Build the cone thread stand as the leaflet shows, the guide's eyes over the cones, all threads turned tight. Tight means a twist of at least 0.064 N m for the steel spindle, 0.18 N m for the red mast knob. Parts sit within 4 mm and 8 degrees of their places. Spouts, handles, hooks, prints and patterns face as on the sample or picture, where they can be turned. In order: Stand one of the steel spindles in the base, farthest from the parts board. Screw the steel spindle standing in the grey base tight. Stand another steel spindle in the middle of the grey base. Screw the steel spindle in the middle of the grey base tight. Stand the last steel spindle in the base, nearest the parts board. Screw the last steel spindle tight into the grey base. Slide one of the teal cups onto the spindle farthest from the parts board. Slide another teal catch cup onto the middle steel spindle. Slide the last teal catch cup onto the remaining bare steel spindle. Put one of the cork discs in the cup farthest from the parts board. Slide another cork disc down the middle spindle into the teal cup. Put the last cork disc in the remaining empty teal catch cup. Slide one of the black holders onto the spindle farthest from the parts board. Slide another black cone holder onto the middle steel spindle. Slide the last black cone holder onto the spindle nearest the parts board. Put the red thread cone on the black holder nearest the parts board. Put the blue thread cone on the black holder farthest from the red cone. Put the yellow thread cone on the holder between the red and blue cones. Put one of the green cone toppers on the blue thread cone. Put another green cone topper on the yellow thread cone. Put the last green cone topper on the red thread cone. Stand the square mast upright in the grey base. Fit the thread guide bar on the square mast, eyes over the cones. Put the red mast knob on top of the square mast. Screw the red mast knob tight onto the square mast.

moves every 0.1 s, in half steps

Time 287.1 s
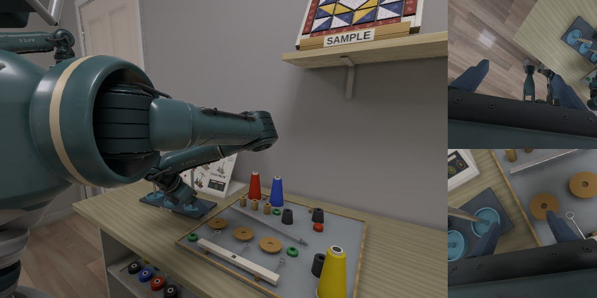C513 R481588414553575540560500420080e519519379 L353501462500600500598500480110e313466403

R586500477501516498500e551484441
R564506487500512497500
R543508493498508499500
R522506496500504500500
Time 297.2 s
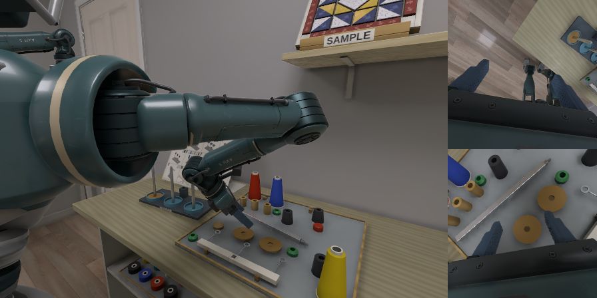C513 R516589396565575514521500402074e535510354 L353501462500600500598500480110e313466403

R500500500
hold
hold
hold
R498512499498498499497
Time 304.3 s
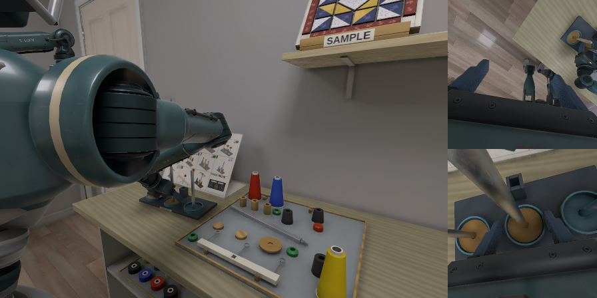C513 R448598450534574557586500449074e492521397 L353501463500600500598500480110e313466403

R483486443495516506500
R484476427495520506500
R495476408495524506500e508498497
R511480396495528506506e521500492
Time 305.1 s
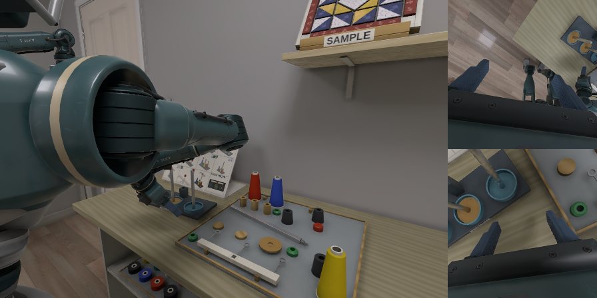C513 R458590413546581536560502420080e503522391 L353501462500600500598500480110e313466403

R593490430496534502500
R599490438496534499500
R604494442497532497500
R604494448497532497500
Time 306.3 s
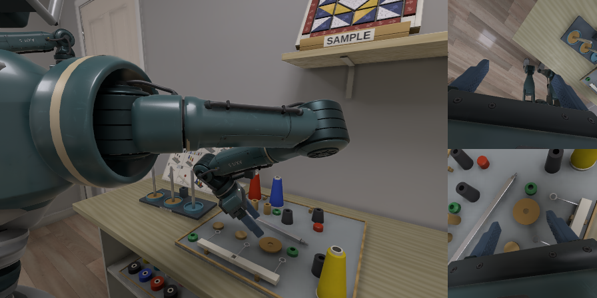C513 R525587384564576495493499400080e539513342 L353501462500600500598500480110e313466403

R564504484501516493500
R543504490500510494500
R521502497500506497500
hold
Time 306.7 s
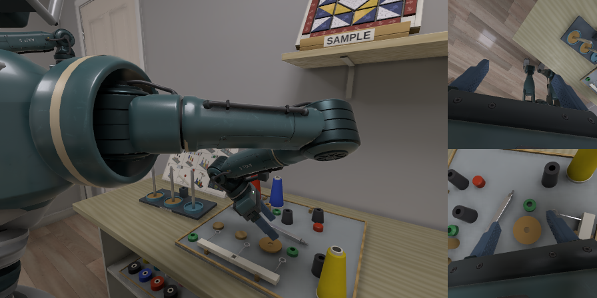C513 R533588382566574490486499401080e540513336 L353501462500600500598500480110e313466403

hold
hold
R497512500500500500497
R496526499500500500496
R496540499
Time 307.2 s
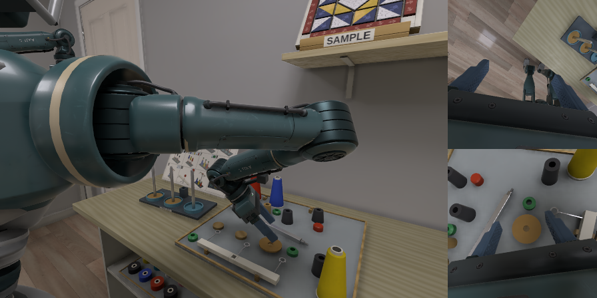C513 R533591382566574490486499401076e539514337 L353501462500600500598500480110e313466403

R498548499500500500497
R500542500
R500532500500500500497
R499520502
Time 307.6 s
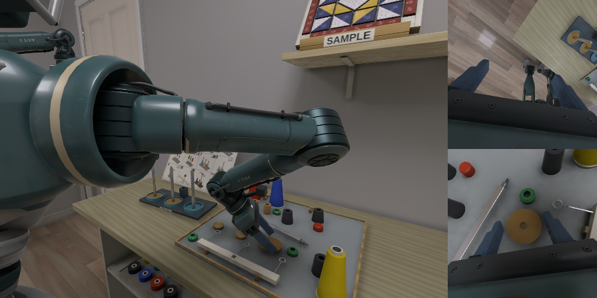C513 R533599382566574490486499401070e538517341 L353501462500600500598500480110e313466403

R500510500
R500504500
hold
hold
R500500500500500500497
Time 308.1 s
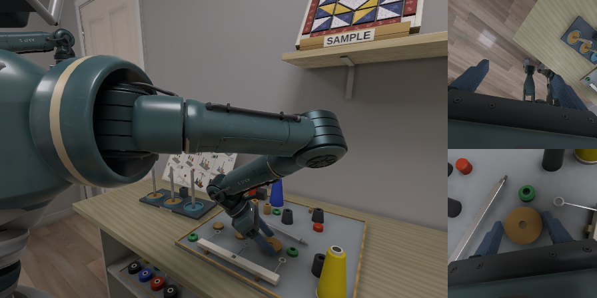C513 R532601382566574490486499401070e538518342 L353501462500600500598500480110e313466403

hold
R500500500500500500496
hold
R500500500500500500497
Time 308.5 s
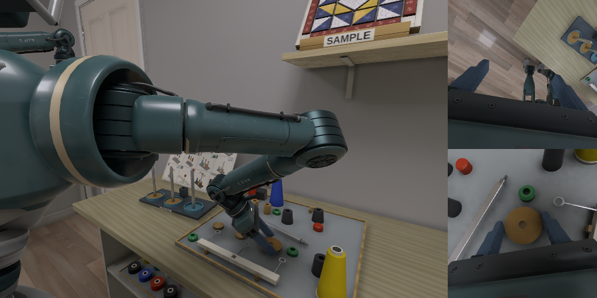C513 R532601382566574490486499401066e538518342 L353501462500600500598500480110e313466403

hold
hold
hold
R500488500e503490497
R499476502e502488494
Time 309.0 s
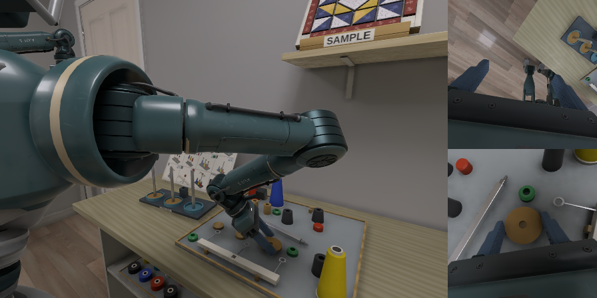C513 R533600382566574490486499401063e538517342 L353501462500600500598500480110e313466403

R496460507500498500500e504486490
R490450518500494500500e504484493
R480440535500488500500e501480508
R471436549500482500500
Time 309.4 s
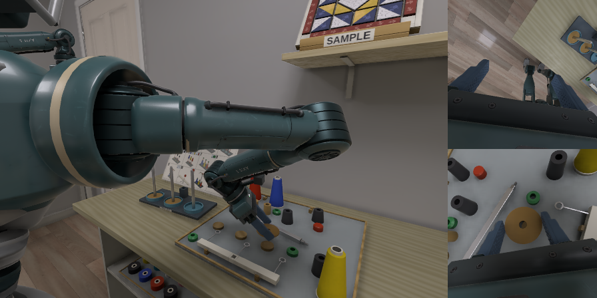C513 R530590386567574493491499400063e539514341 L353501462500600500598500480110e313466403

R460436561500478500500
R453440566500478500500
R446442567501476498500
R442446566501474498500
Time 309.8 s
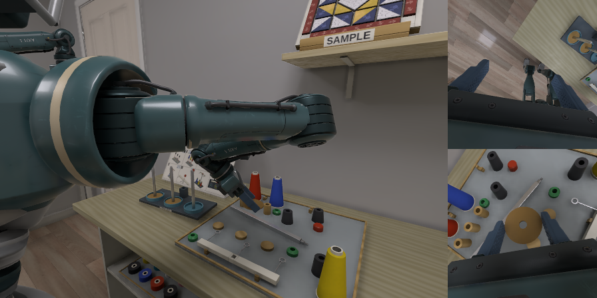C513 R520576400567574505508500400063e537510350 L353501462500600500598500480110e313466403

R436450564500474500500
R430452561500472500500e473474561
R424456556500472500500
R420460549500472500500
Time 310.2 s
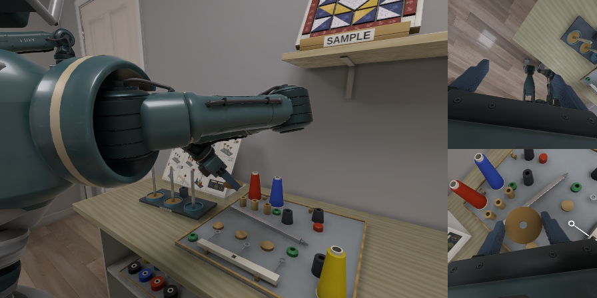C513 R505566413564574519528500404063e531505363 L353501462500600500598500480110e313466403

R412466543500472500500e458472564
R408470539500472500500e452456564
R403474532500470500500e443448562
R404482525502470501500e441458555
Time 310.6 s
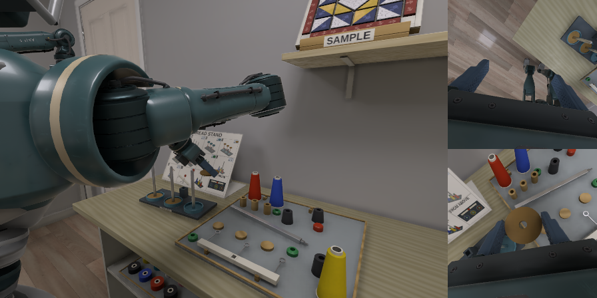C513 R486559422559574532548500412063e520497377 L353501462500600500598500480110e313466403

R410494517500474500500
R421502511500478500500
R441510507500482500500
R463512503502488501500
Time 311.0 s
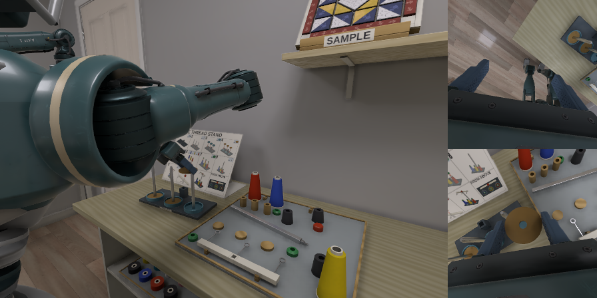C513 R469559425553574542562499422063e510495387 L353501462500600500598500480110e313466403

R483508501
R494502500499498502500
hold
hold
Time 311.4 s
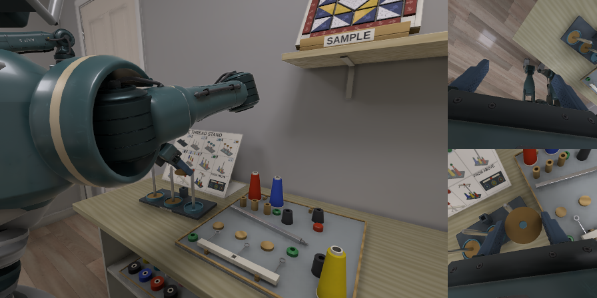C513 R466560425551574543564500423063e509496388 L353501462500600500598500480110e313466403

R510502528
R519502557
R521504564
R518506553
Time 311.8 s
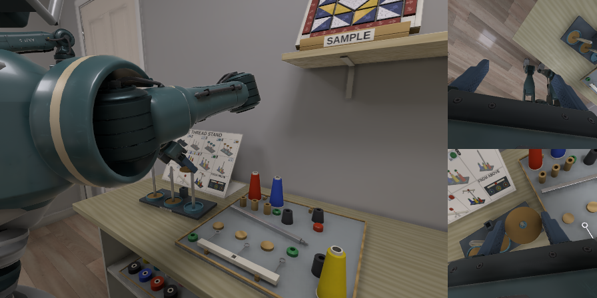C513 R470561434551575543564500423063e509497387 L353501463500600500598500480110e313466403

R511508533
R504512517e497502503
R500516506e497504503
R502518501e497508503
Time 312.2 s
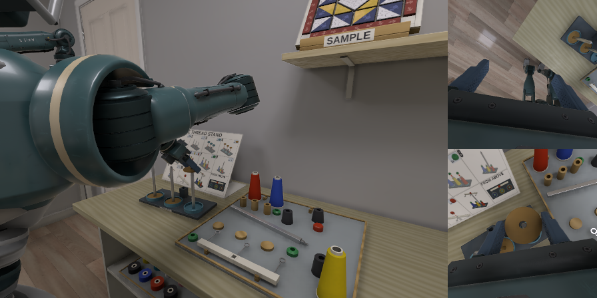C513 R471563439551574543564500423063e509498388 L353501462500600500598500480110e313466403

R500522500e496512505
R500528500e496512505
R500550500
R500574503
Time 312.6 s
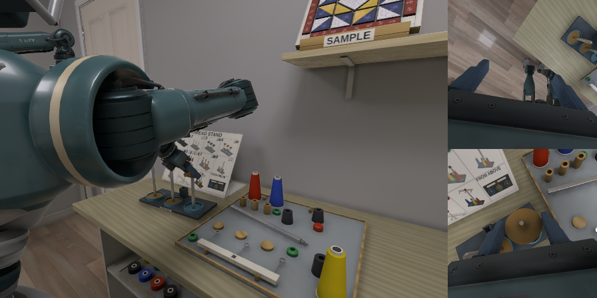C513 R471570439551574543564500423064e508501389 L353501462500600500598500480110e313466403

R502594501
R499604502502500501497
R499602502500500500496e480558511
R499586502500500500490e478546510
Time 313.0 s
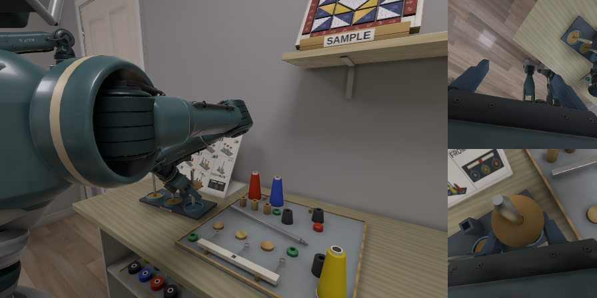C513 R471591439551574543564500423059e504514392 L353501462500600500598500480110e313466403

R500552500
R498518499502500501510
hold
hold
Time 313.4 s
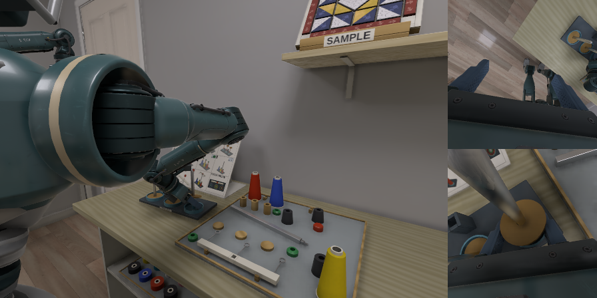C513 R471597439551574544564501423061e502517392 L353501462500600500598500480110e313466403

hold
R500500500500500500500
hold
hold
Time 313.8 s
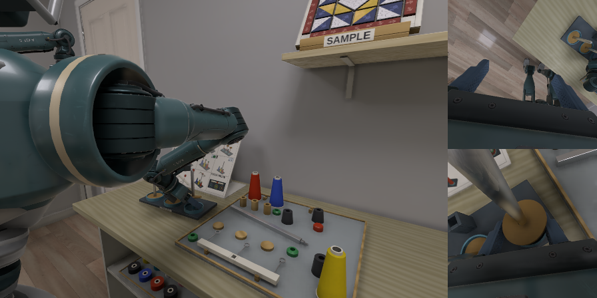C513 R471598439552574544564500423061e502517392 L353501462500600500598500480110e313466403

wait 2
R495500496
R488500489
R483500486
R482500484
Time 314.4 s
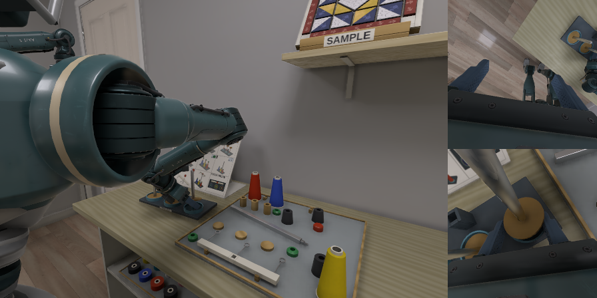C513 R469597438552574544564500423061e501518393 L353501462500600500598500480110e313466403

R482500484
R482500484
R483502486
R486502488
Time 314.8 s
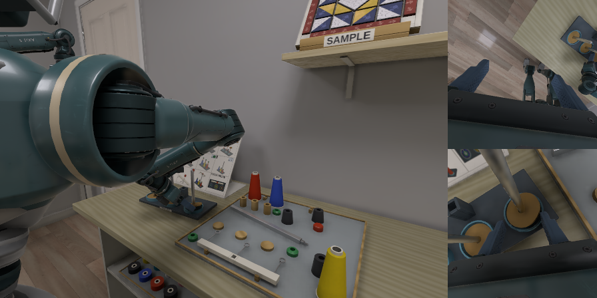C513 R465598434552574544564500423061e500519394 L353501462500600500598500480110e313466403

R491500495
hold
hold
hold
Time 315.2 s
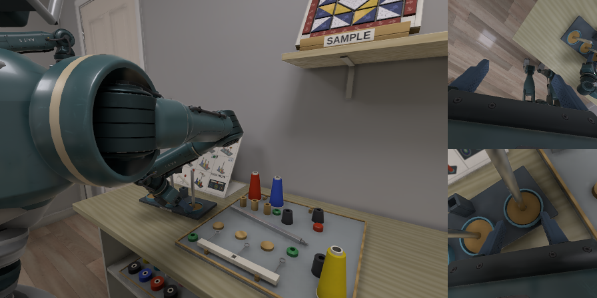C513 R464598434551574544564501423061e499519394 L353501462500600500598500480110e313466403

R500492484
R504484469499500502500
R521478455
R545474449499500502500e552472471
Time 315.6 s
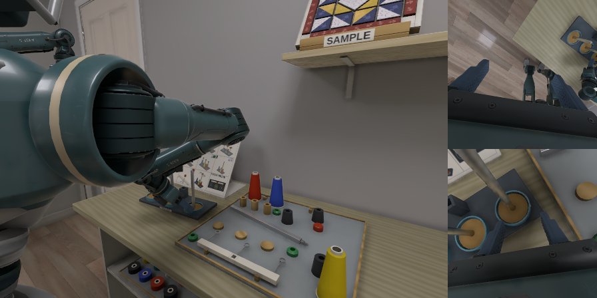C513 R467594426551575543564501423061e503518392 L353501462500600500598500480110e313466403

R573472452497498503500e572464451
R594474462497498503497e589458432
R606478473496500502500e589460419
R609478481496500502500e580464408
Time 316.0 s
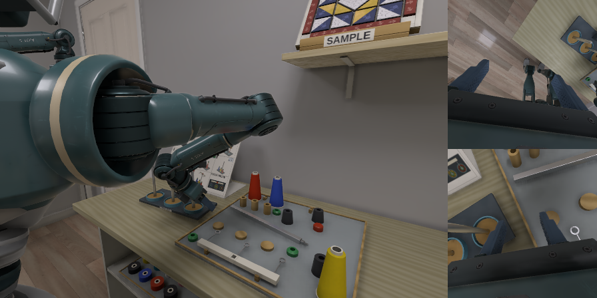C513 R487589419548577542565500424058e520509378 L353501462500600500598500480110e313466403

R610480487497498503497e576472394
R611484491497498503500e571492382
R612488494497500503497e556502384
R613490495496500502500e545512385
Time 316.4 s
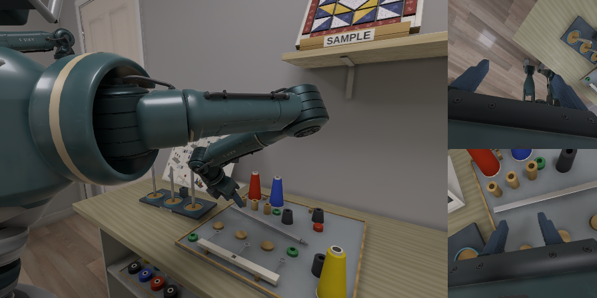C513 R511585417546579541566501425052e535506354 L353501462500600500598500480110e313466403

R613490498496500502500e531512397
R615492499497500503500e517502411
R613494501497498503500e511496430
R611498501497498503500
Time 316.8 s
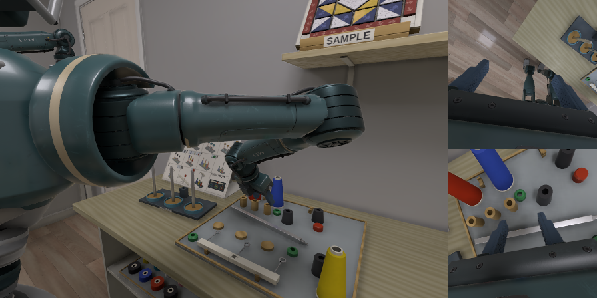C513 R536584416543581539566500425052e540507335 L353500462500600500598500480110e313466403

R599500502497498503500
R587504501
R565504501499500502500
R543504500499500502500
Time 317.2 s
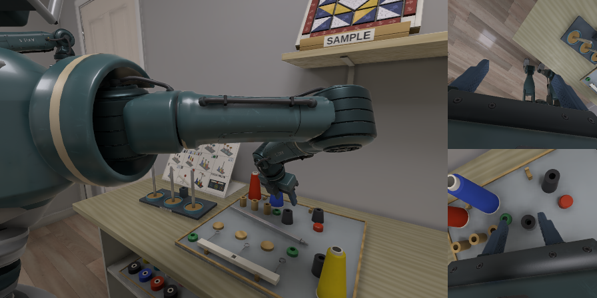C513 R552585417542583538567500426052e540508329 L353501462500600500598500480110e313466403

R521502500
R507502501
hold
hold
hold
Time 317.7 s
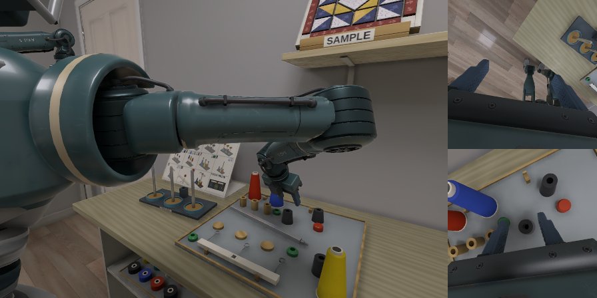C513 R554585417542583538567500426052e540508328 L353501462500600500598500480110e313466403

hold
R498512499498500499500
R497528497
R498542499497500500500
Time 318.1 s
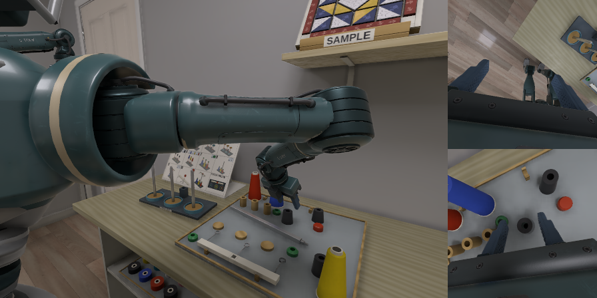C513 R554589417542583537567499426052e540509330 L353501462500600500598500480110e313466403

R500548500
R501544498
R500532500
R500520500
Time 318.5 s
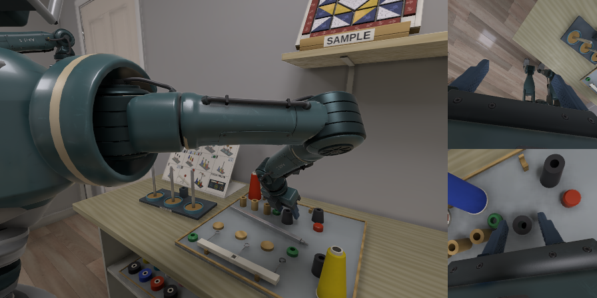C513 R554597417542583536567499426052e540510334 L353501462500600500598500480110e313466403

R500510500
R500504500
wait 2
R500500500500500500460
R500500500500500500460
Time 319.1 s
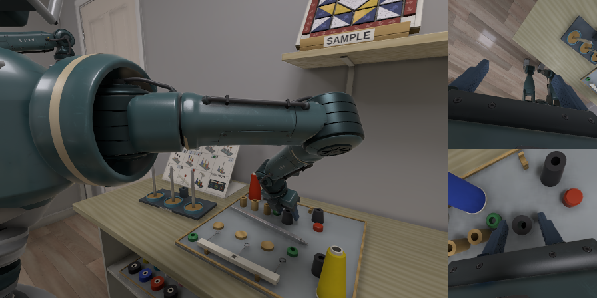C513 R554598417542583536567499426051e540511335 L353501462500600500598500480110e313466403

R500500500500500500460
R500500500500500500460
R500500500500500500465
hold
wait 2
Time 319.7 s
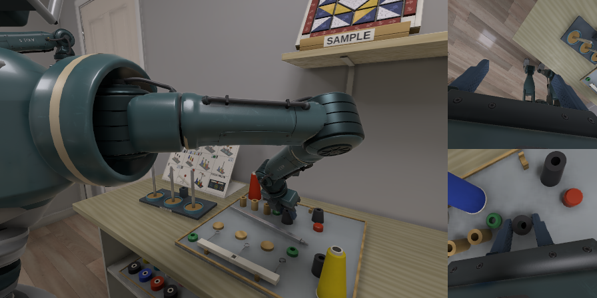C513 R554598417542583536567499426034e540511335 L353501462500600500598500480110e313466403

R500488500
R497476500
R487460502
R475446507500498500500
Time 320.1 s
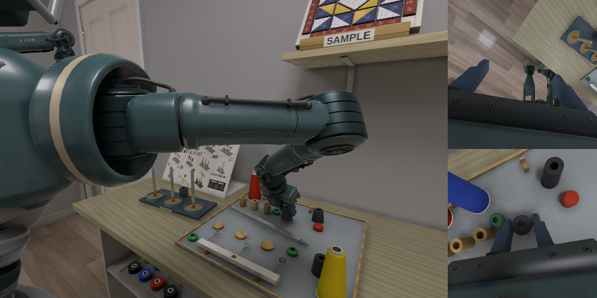C513 R553594417542583536567499426034e540510333 L353501462500600500598500480110e313466403

R457438513500496500500
R437434517500496500500
R423434521500494500500
R415438524500494500500
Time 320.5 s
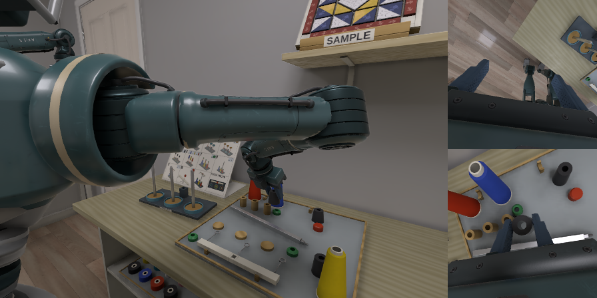C513 R540580420540583538570499428034e540508332 L353501462500600500598500480110e313466403

R411442526500494500500
R410446527500494500500e492476549
R410448527500494500500e487472560
R407450528500494500500e483476565
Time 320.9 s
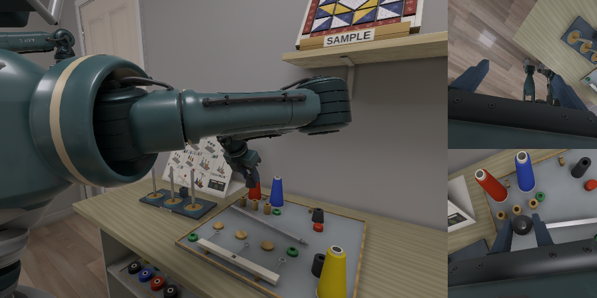C513 R521567426539583540573499431034e539503343 L353501462500600500598500480110e313466403

R403456526500492500500e480472565
R403458526500492500500
R401460528500494500500
R400462530499494502500
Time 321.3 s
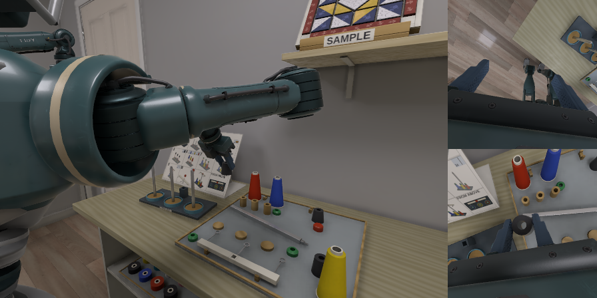C513 R500558432537583542576499435034e533497358 L353501462500600500598500480110e313466403

R400466530499492502500
R399470531502492501500e448476574
R397476530502492501500e441476573
R396478528500492500500e435478571
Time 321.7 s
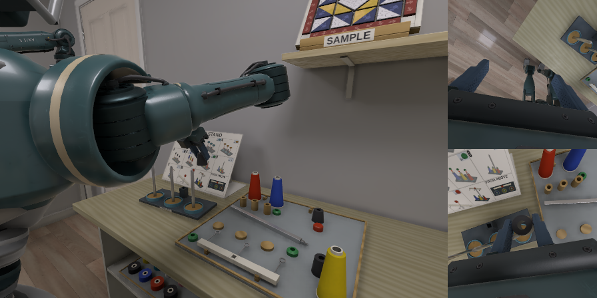C513 R478551439534583544579499439034e521492375 L353501462500600500598500480110e313466403

R396484528500492500500e425484570
R394488530500494500500
R394496530500494500500
R394502530502492501500
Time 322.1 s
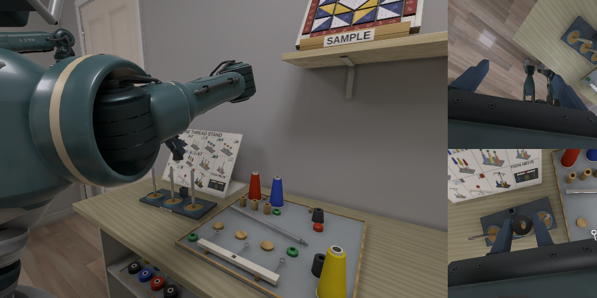C513 R455549445533583545582499443034e504490389 L353501462500600500598500480110e313466403

R396508531502492501500
R397516530500492503500
R408522526500492500500
R423524521500494500500
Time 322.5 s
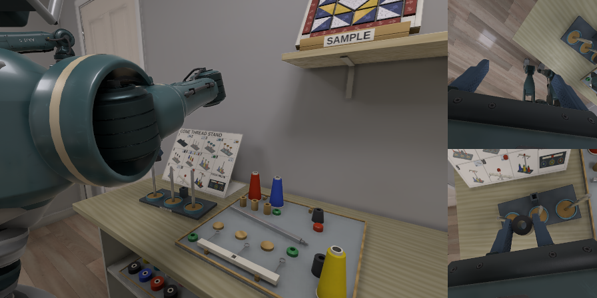C513 R433552451530583547585499448034e486493399 L353501462500600500598500480110e313466403

R444522515502496501500e449510516
R464518511
R482510505500498500500
hold
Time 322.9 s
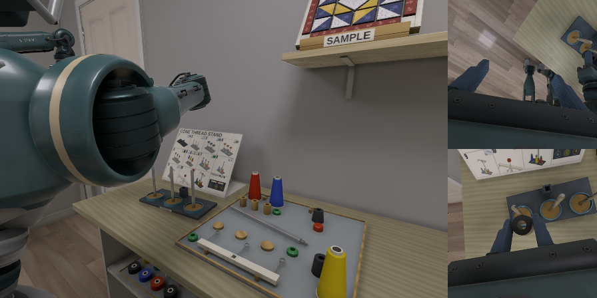C513 R424556454529583548586499450034e478495401 L353501462500600500598500480110e313466403

hold
R500498500
R502498504
R505500525
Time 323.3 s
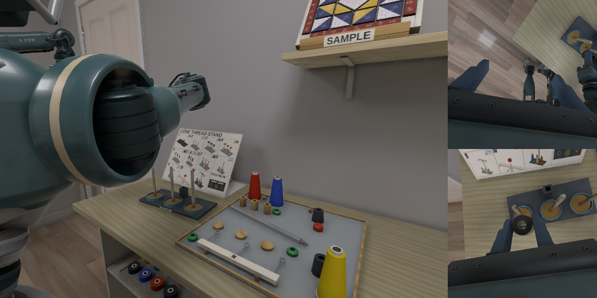C513 R425555455528583548587499450034e478495401 L353501462500600500598500480110e313466403

R509502545
R509504550
R509504545
R505504531
